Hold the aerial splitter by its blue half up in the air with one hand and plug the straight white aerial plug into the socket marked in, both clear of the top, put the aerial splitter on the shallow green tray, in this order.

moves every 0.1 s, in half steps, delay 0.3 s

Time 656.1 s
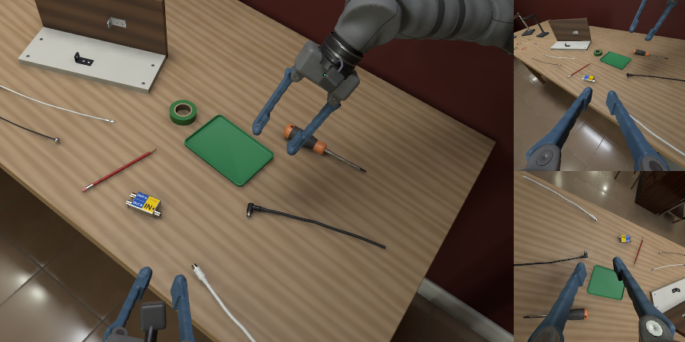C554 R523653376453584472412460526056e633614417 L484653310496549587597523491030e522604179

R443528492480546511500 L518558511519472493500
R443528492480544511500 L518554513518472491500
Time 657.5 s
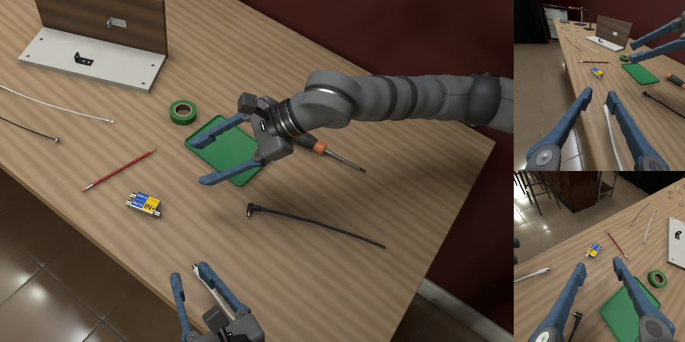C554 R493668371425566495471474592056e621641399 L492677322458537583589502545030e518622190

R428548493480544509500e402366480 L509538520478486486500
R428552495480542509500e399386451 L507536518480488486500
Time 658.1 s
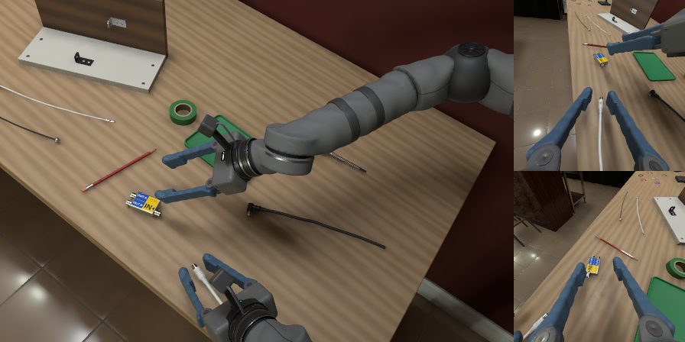C554 R476679368422560514510490599056e603622394 L494685328452555568581499558030e513630203

R455536492491520503500e460520420 L505514507491496494500
R467528494493514503500e471516436 L501510504493496495500
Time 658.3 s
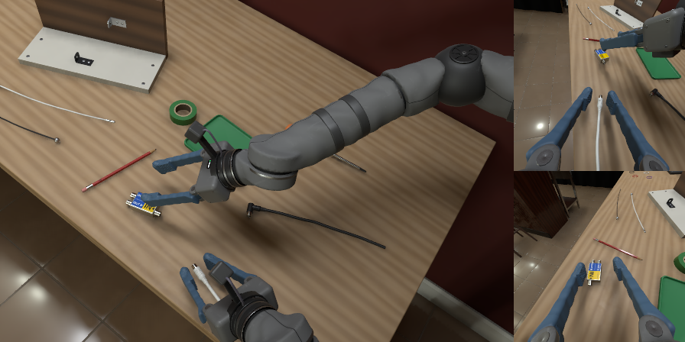C554 R470683368422559519520495598056e596618388 L495687329452559565580499560030e512631206

R480518496 L502506502
R490508498498504502500
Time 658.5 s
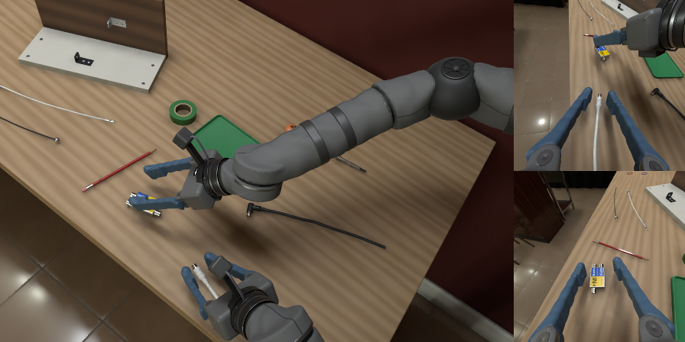C554 R465686368422559522526498597056e591619380 L495688330453562563580500561030e512632208

hold
hold
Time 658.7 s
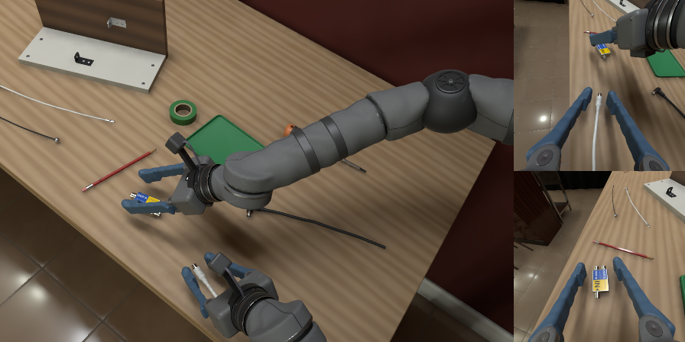C554 R463688367423559524529499596056e589621375 L495689330453563561579500561030e511633210

hold
hold
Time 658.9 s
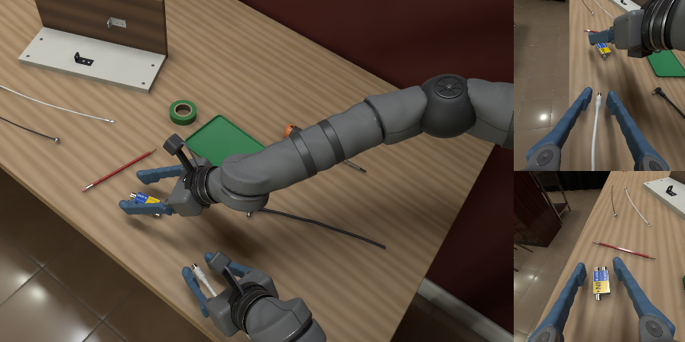C554 R462689367423559525530500595056e588621373 L495689331453564560579500562030e511633210

R500504500500502500500 L500502500
R500508500 L500506502
R500512500500504500500e492496486 L500512502
R500514502e491494484 L499514504500502500500
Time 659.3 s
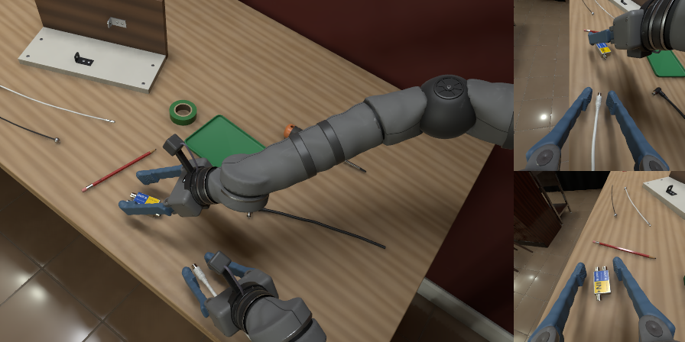C554 R462689367423559525531500595056e588621372 L495689331453564560579500562030e511633210

R498512502500504500500 L500514502
R498512502500504500500 L500514502
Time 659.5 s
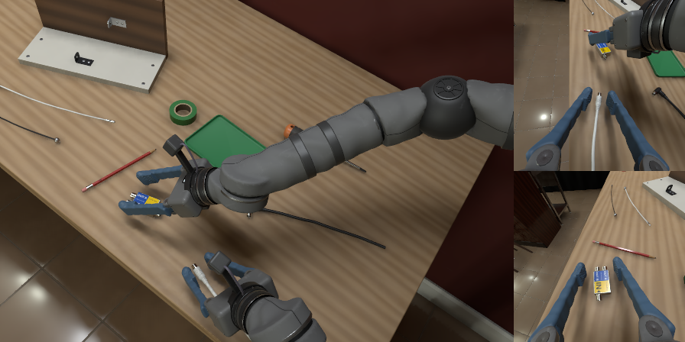C554 R462689367423559525531500595056e588622372 L495690331453564560579500562030e511633210

R498512502500504500500 L500514502
R500514500500504498500 L499514504
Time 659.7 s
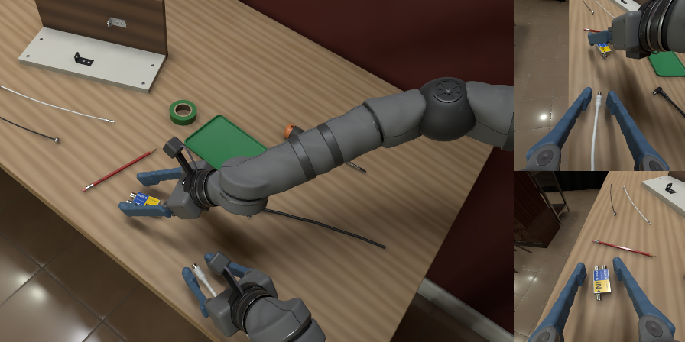C554 R462690367423559526532500595056e587621371 L495691331453564560579500562030e511633211

R500514502500504498500 L499514504
R500514502500504500500 L501514504
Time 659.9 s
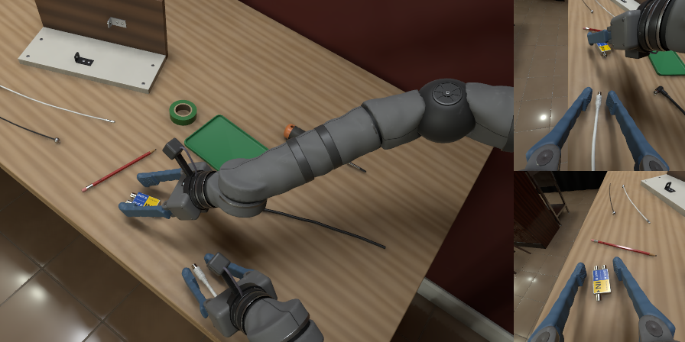C554 R462691367423559526533500594056e586621370 L495691331453564561579500561030e511634211

R498514502500504500500 L502514502
R498514502500504500500 L502514502500502500500
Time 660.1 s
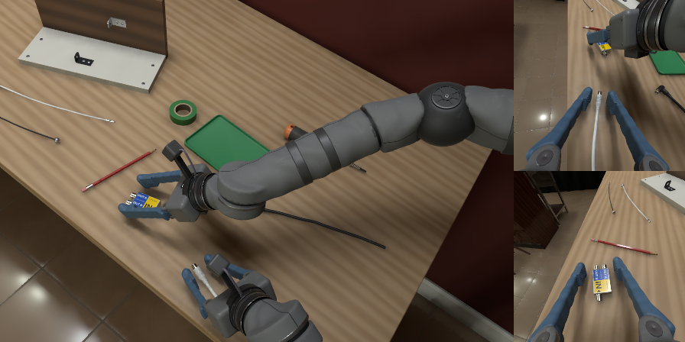C554 R461692367424559527534500594056e586622368 L495693331453564561579500561030e511634211

R498512500e493500481 L500512502
R500512500e493496484 L500512502
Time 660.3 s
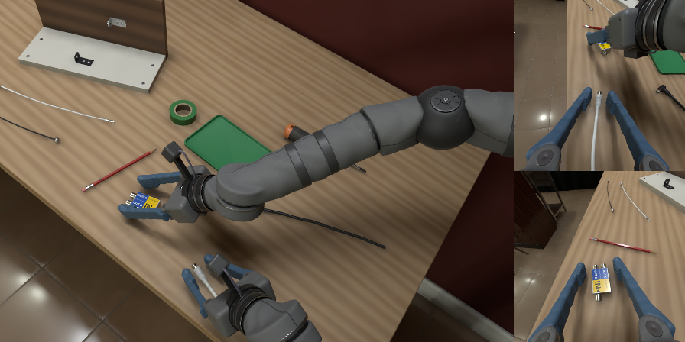C554 R461693368424559528535500594056e586623367 L495694331453564561579500561030e512635211

R500510500500502500500 L500510502
R500508500 L500510500
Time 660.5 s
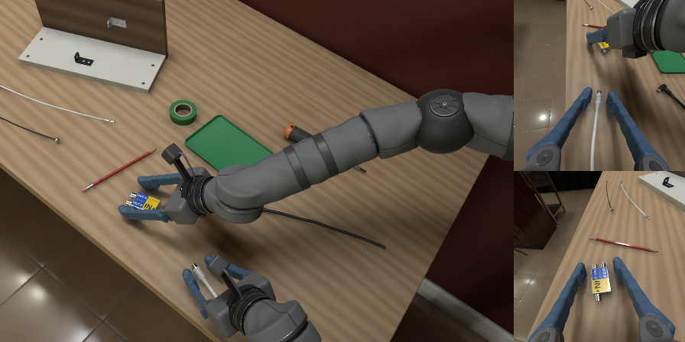C554 R461694368425559529536500593056e586623366 L495695332453564561579500561030e512635212

R500500500 L500500500
hold
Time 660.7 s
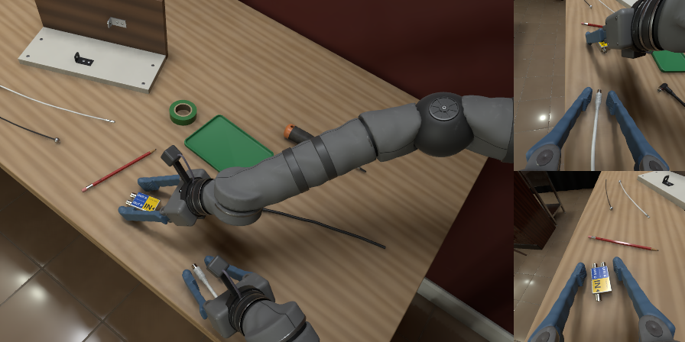C554 R461695368425559530537500593056e585623365 L495696332454564561580500561030e512636212

hold
R500500500500500500500
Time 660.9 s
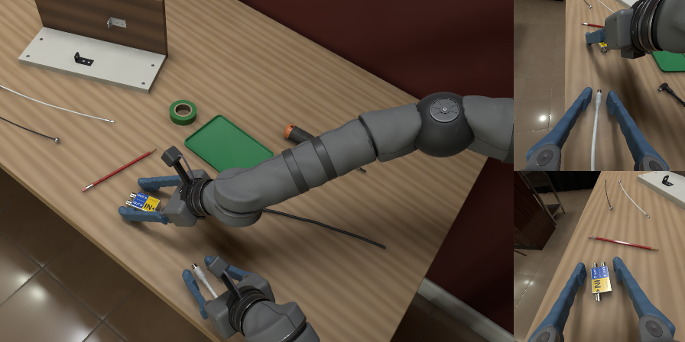C554 R461695368425559530537500593056e585623364 L495696332453564561580500560030e512636212

hold
hold
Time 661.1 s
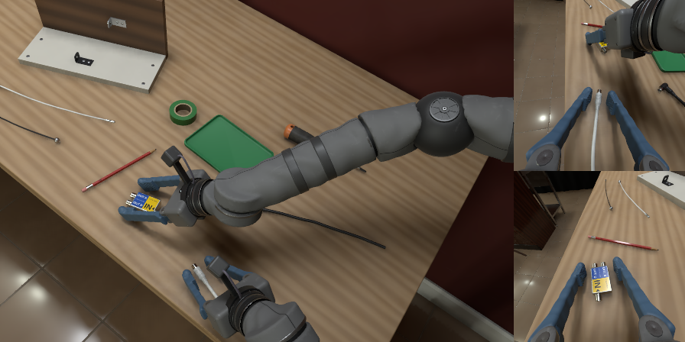C554 R461695368425559530537500593056e585623364 L495696332454564561580500560030e512636212

R500502500 L500502500
R500504500 L500504500
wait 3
R500506500500500500490 L500504500500500500490
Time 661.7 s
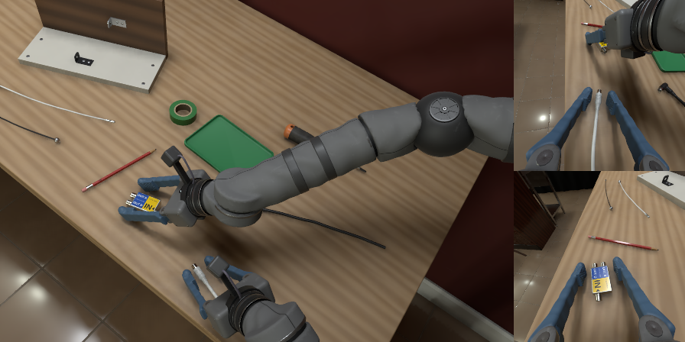C554 R461695368425559530537500593056e585623364 L495696332454564561580500560030e512636212

R500506500500500500490 L500504500500500500490
R500506500500500500490 L500504500500500500490
R500506500500500500460
R500506502500500500490
